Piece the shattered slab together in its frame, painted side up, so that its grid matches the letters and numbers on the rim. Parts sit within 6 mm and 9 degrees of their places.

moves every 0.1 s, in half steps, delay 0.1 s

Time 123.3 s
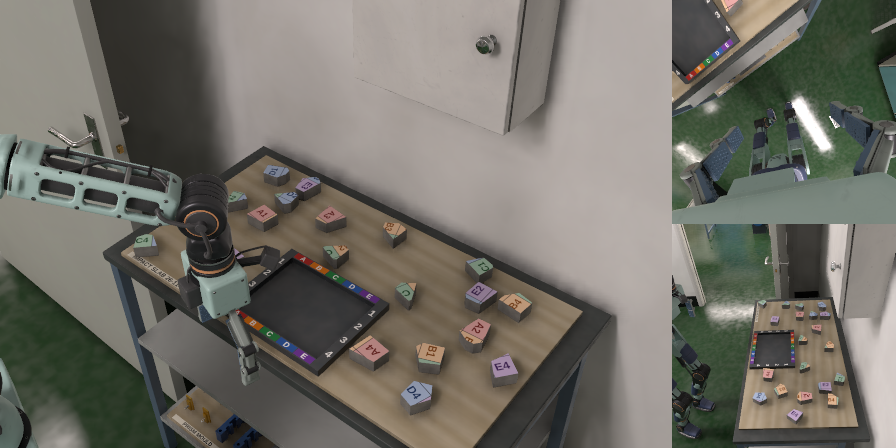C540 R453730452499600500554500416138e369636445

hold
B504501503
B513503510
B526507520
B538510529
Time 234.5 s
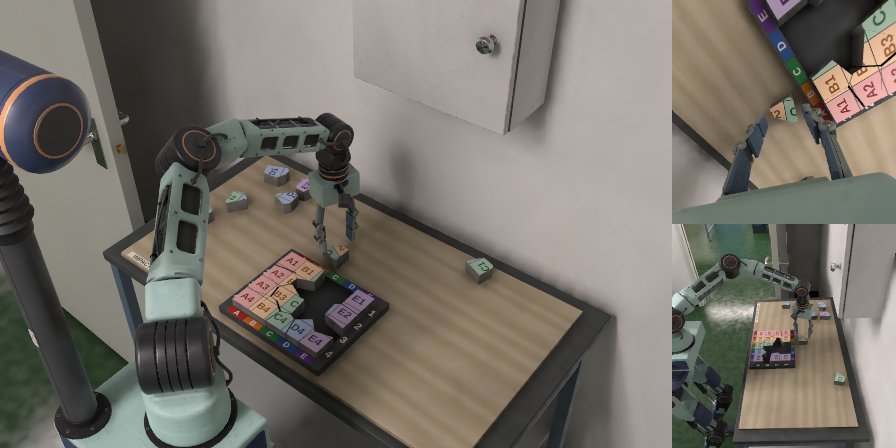C540 R493794587500600499414499449062e432696530

hold
hold
R500508500
R501516502
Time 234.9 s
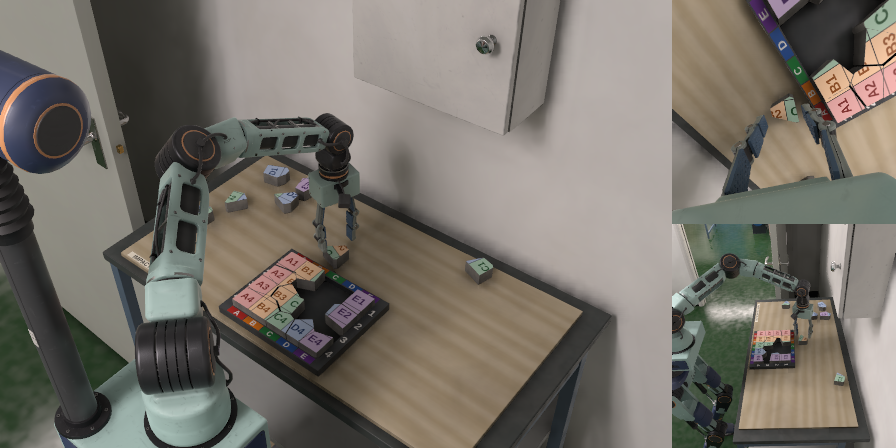C540 R493794587500600500414500449062e432697530

R503524501500502500500
R502526499
R500520500
R500512500500500500479
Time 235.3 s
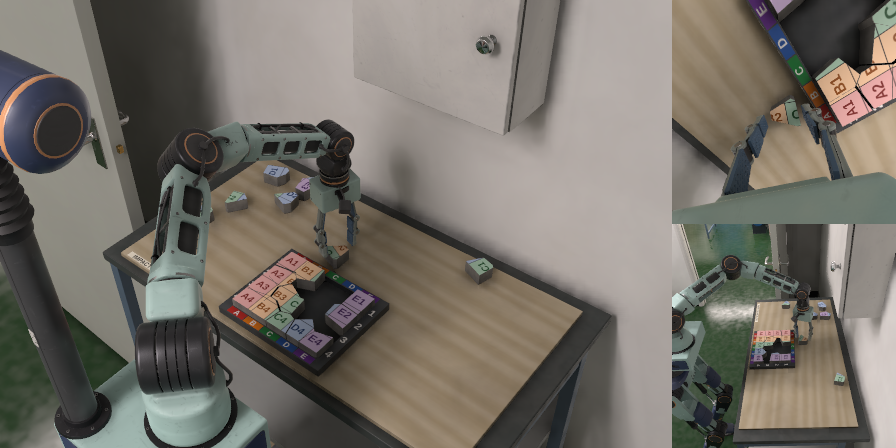C540 R493799587500600500414500449062e433699531

R500506500
R500504500
hold
hold
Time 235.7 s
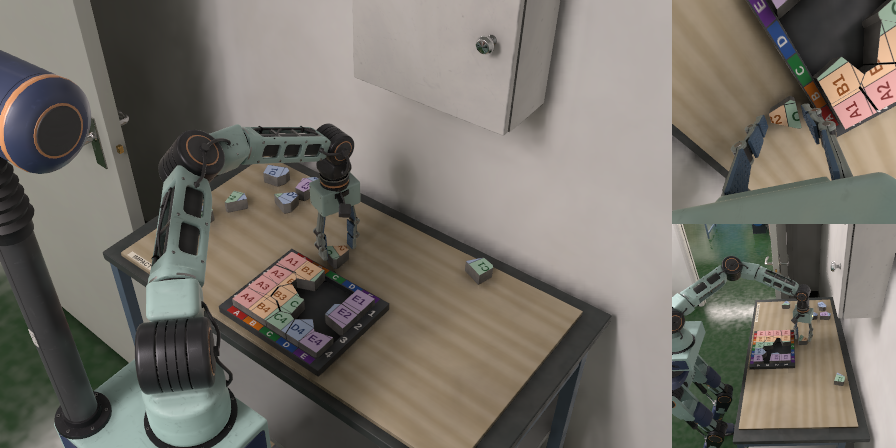C540 R493801587500600500414500449059e433700531

hold
hold
hold
R502500499500500500492
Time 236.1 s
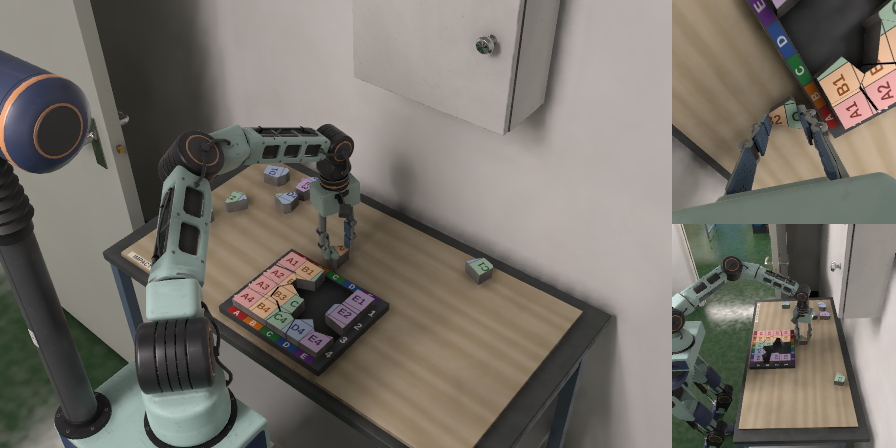C540 R493801587500600500414500449047e433700531

hold
R500500500
hold
R500494500
R500484500
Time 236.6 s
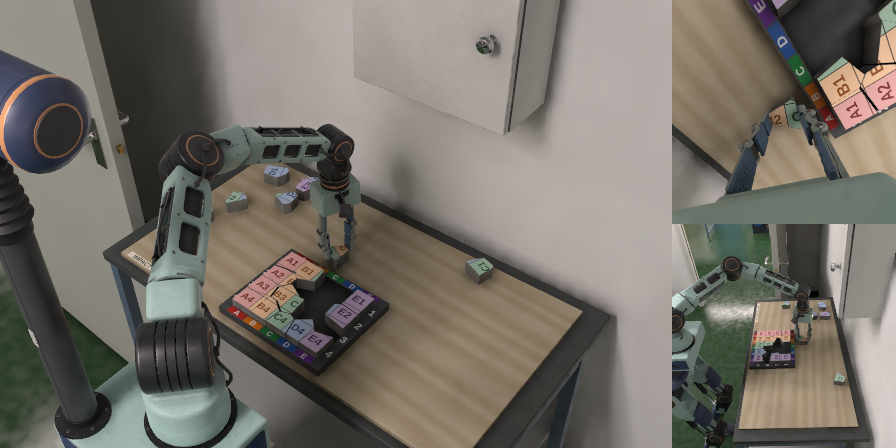C540 R493801587500600500414500449047e433699531

R499466498500498500500
R498444497500494500500e489474490
R493442490500478500500
R486460478500458500500
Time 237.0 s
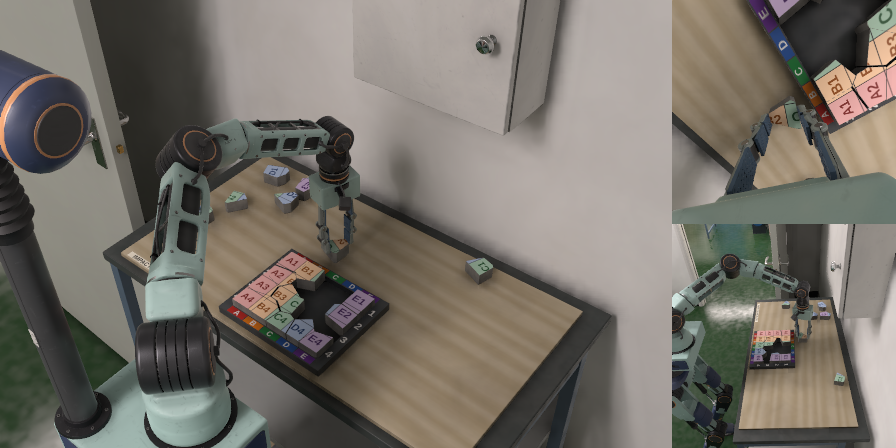C540 R493792587500600500416500446047e431694529

R482482469500440500500
R476494463500430500500
R474498460499426498500
R475498459499424498500e483460478
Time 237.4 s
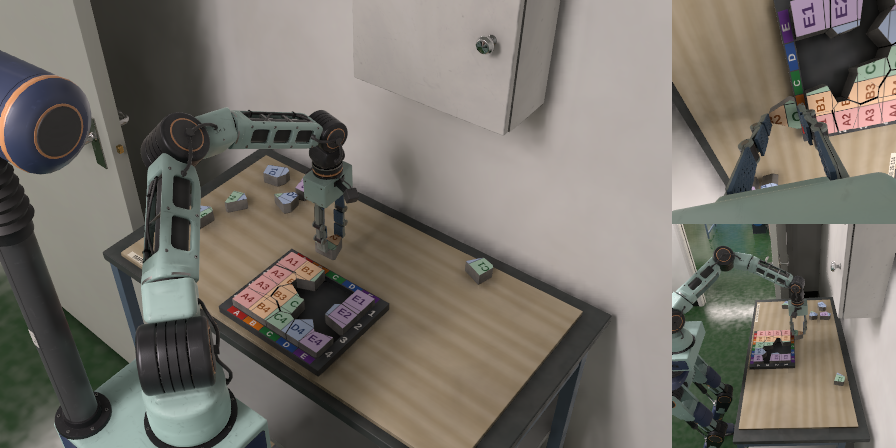C540 R488788579500600501450501414047e427683524

R475498459498422501500e487462477
R477500460498424501500
R475500461499424498500
R474500460499422498500
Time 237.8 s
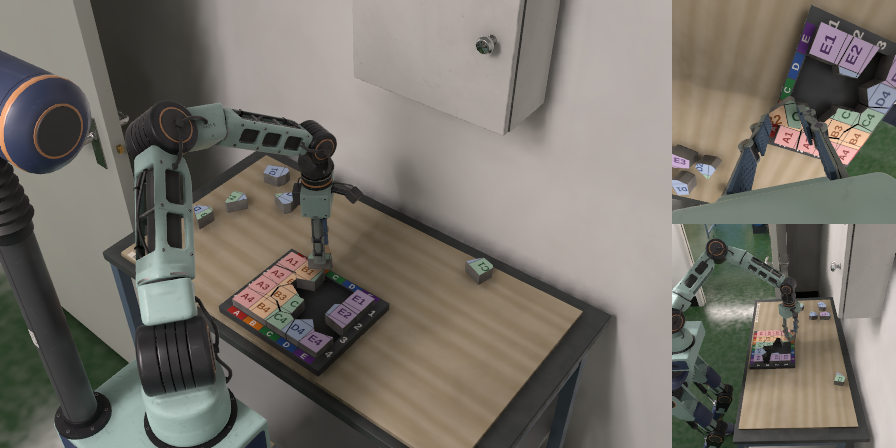C540 R483788571500600501506501400047e425674519

R475498459498422501500
R478498459498422501500e507464471
R479500464498428501500
R478504469500438500500
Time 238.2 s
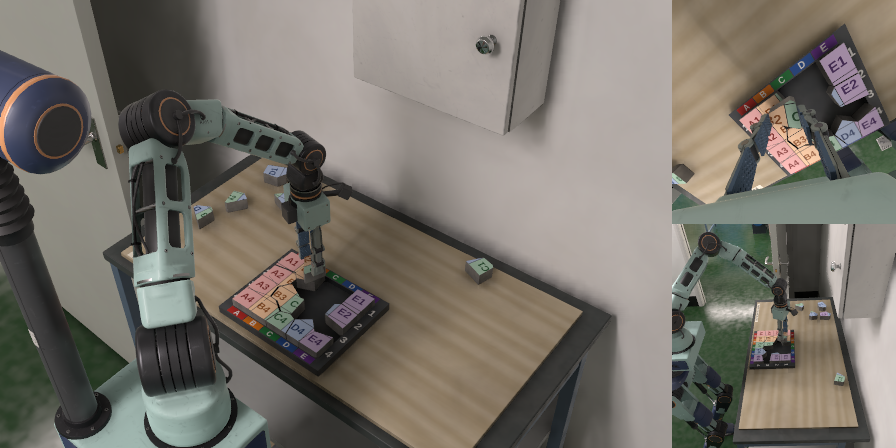C540 R478788562499600501561501420047e427666512

R484506475500452500500
R492504484500472500500
R497502495498488501500
R499502498
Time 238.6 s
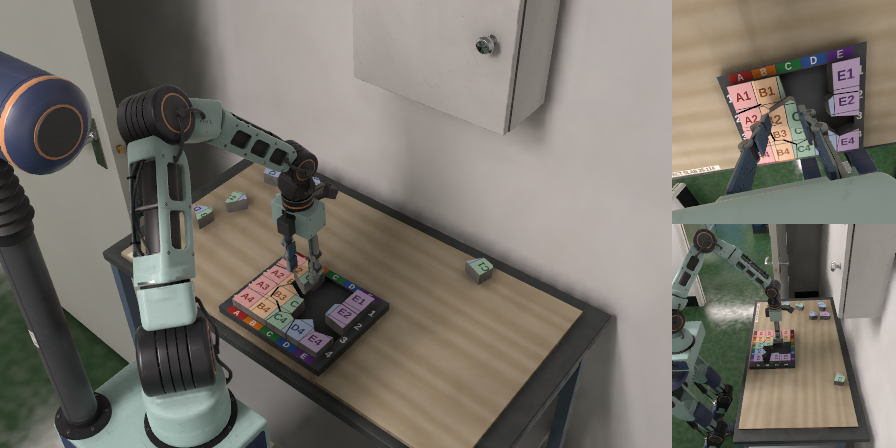C540 R475789557499600501582501442047e428662509

hold
hold
R500504500
R500508500499500498500
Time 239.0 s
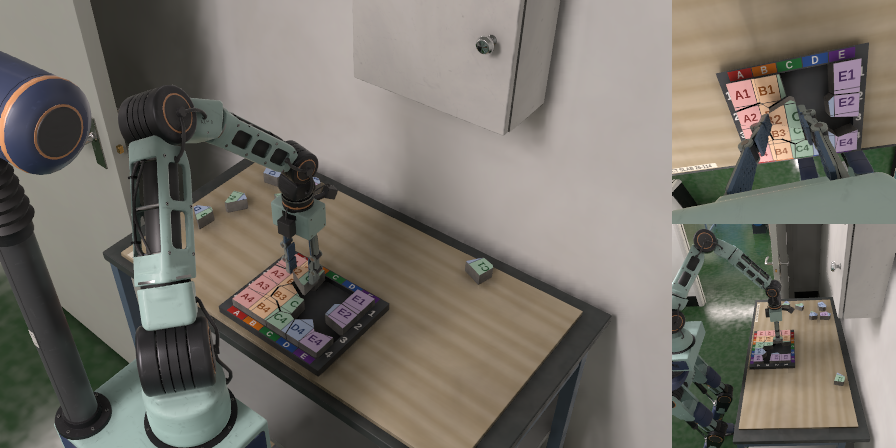C540 R475790557499600500582501443047e428663510

R501514497500500500500
R502520496503500505500
R505524497508500512500
R505522497510500515500
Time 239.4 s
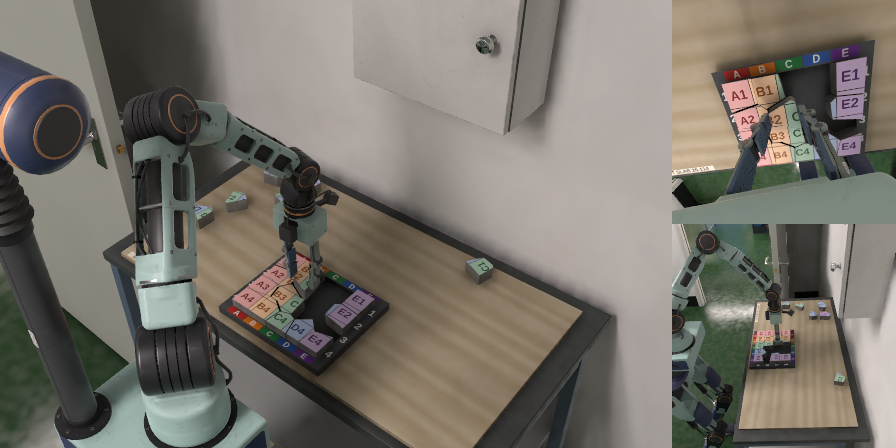C540 R475794556495600502582505443047e433664511

R501520497509500513500
R496518498508500509500
R494514499
R497506499501500502510
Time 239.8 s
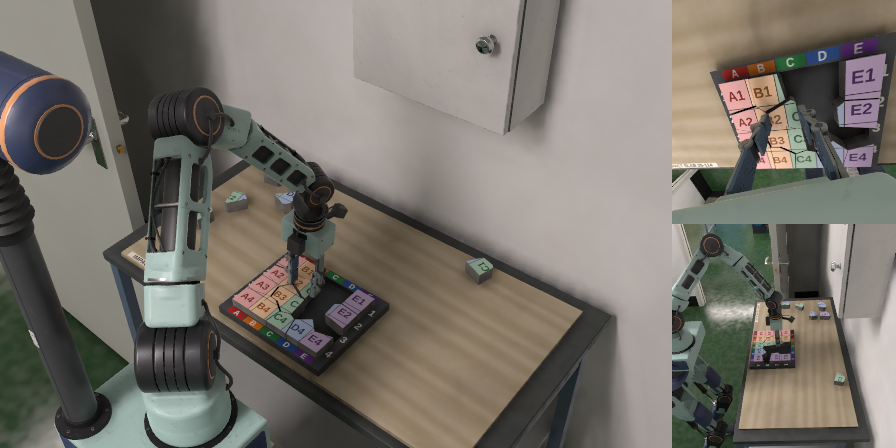C540 R475798556488599508581514444047e439664511

R500502500498500501509
hold
hold
hold
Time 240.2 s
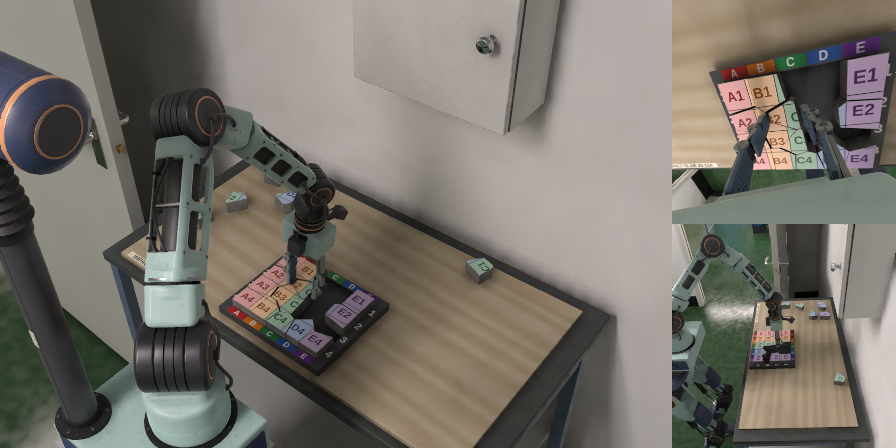C540 R475799556487599507581514443056e440664511

R495500503
R490500507
R490500507
R495500503
hold
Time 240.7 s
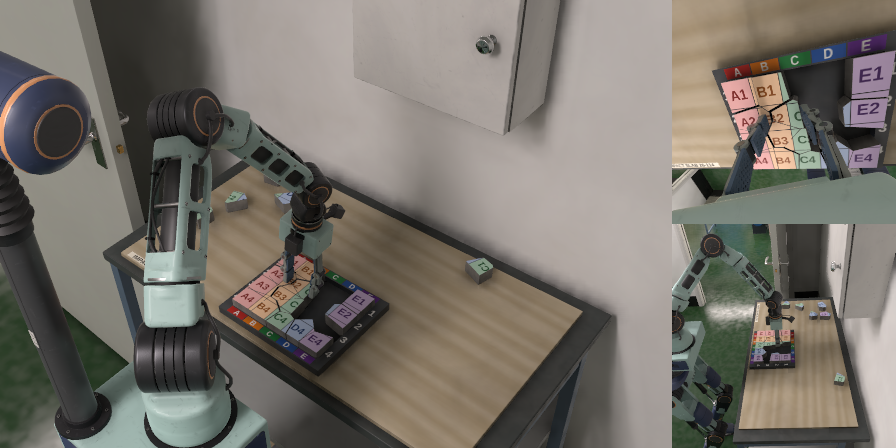C540 R473799557487599507581514444056e439665512

hold
R500482500e491492494
R506468501502502499500e490484488
R527472504502506499500e500490493
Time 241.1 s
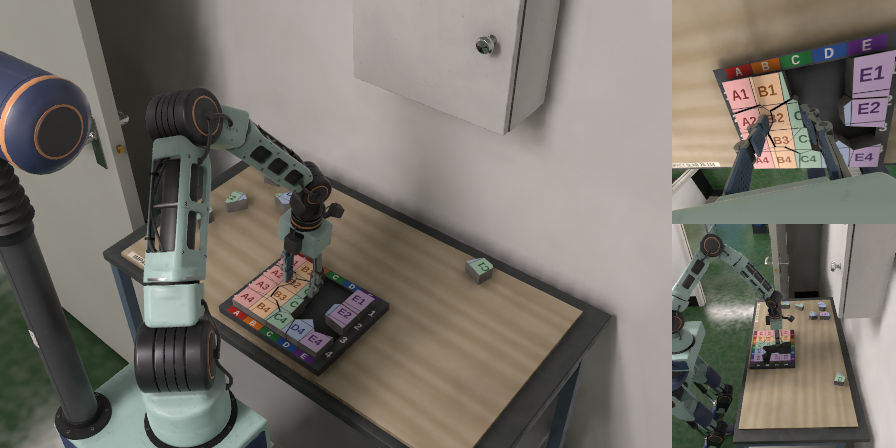C540 R473796557488599507581514443056e437663510

R554486506502512496509
R586496511503518493500
R609498513503524491500
R619500513503526491500
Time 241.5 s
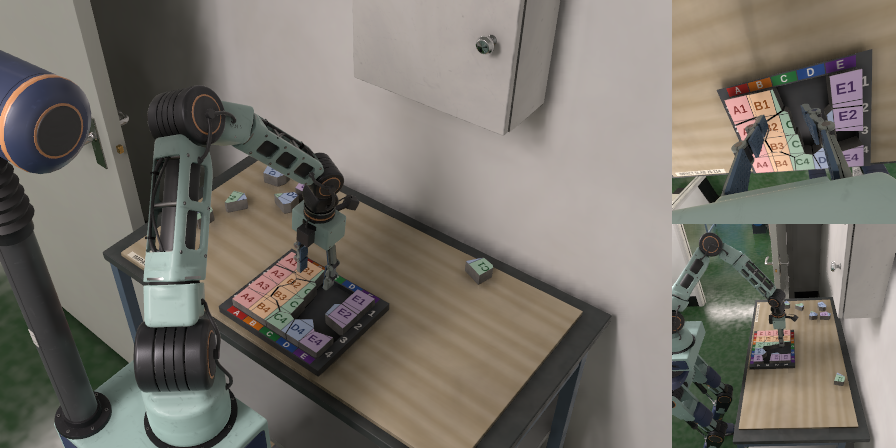C540 R488793559492599510575512435065e443665512

R617500514502526489500
R618500516504526488500
R616500517504526488500e534542523
R620500515501526487500
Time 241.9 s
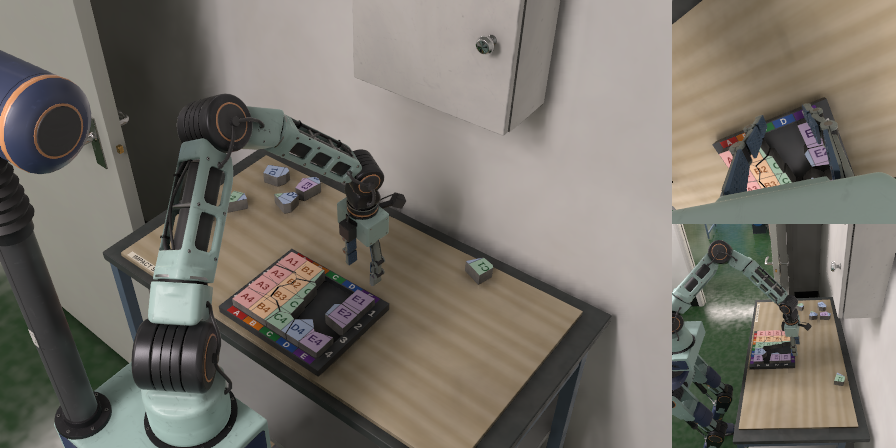C540 R513793563502599513561509422065e452674517

R618500516501526487500
R616500517502526489500
R618500516501526487500
R619500518501526487500
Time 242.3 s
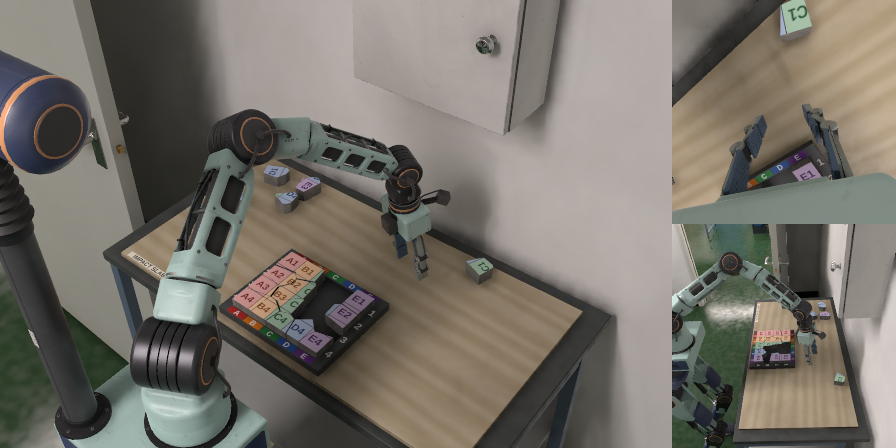C540 R539793566513599511545504411065e463687522

R615500518501526487500
R602500514500522488500
R585500514501518490500
R556500509500512493500
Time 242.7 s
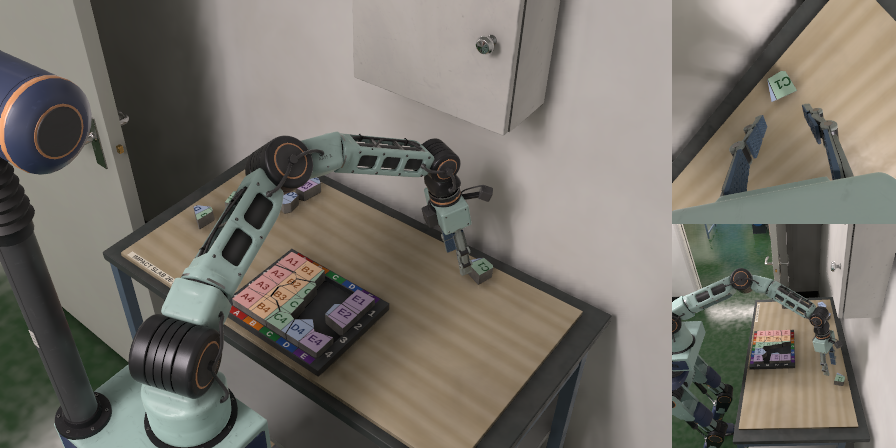C540 R563793570522597507528500404065e476702522

R529500505502506496500
hold
hold
R501500502499500498500
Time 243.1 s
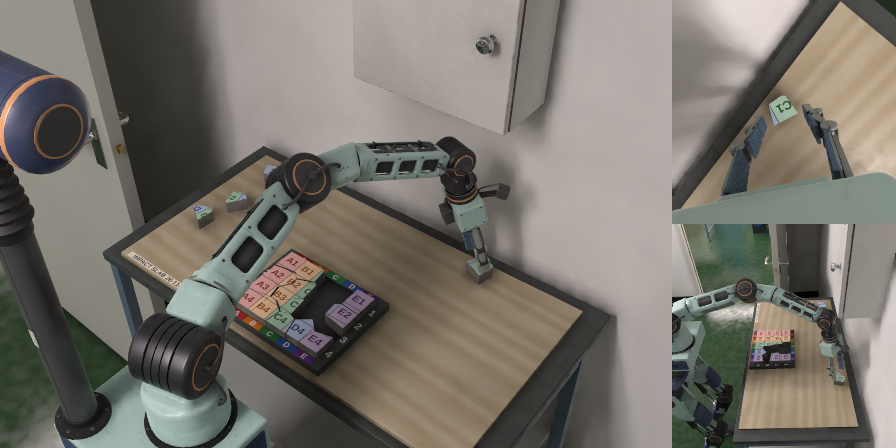C540 R569793570525597507524500403065e479704521

hold
R500500500500500500500
R500500500
R500508500
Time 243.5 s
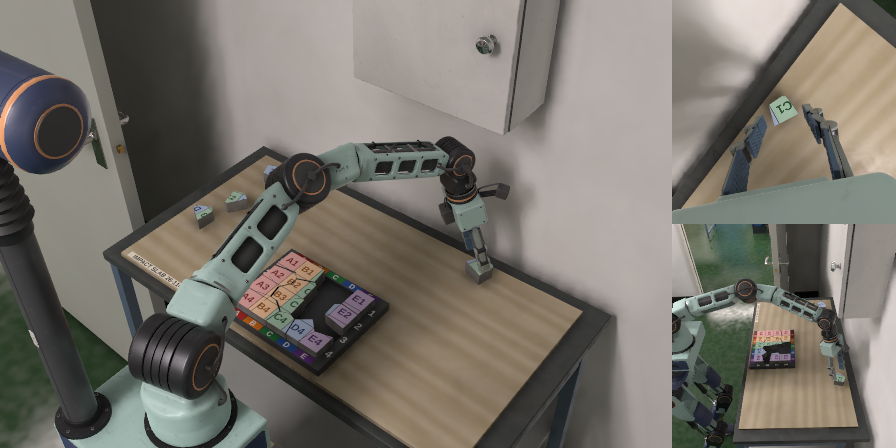C540 R569793570525597506524500403065e479705521

R500520500
R500528500
R502528499e499522506
R502524499e498518504
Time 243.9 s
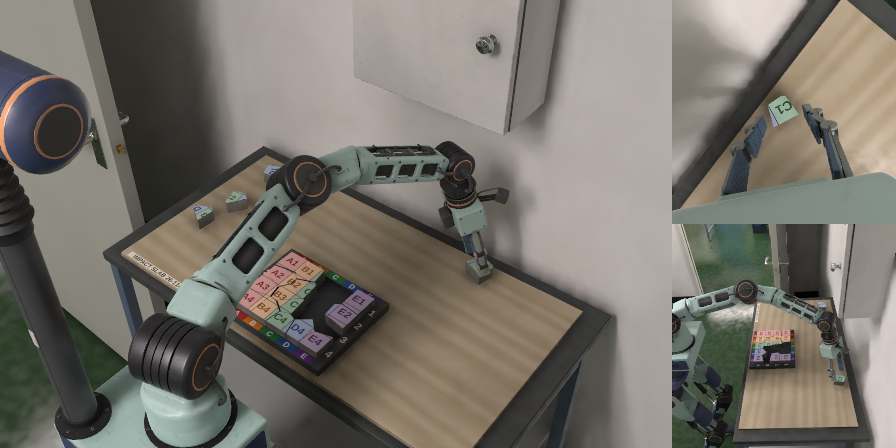C540 R569798571525597506524500403065e480708522

R501516502500500500479
R500508500
R500504500
hold
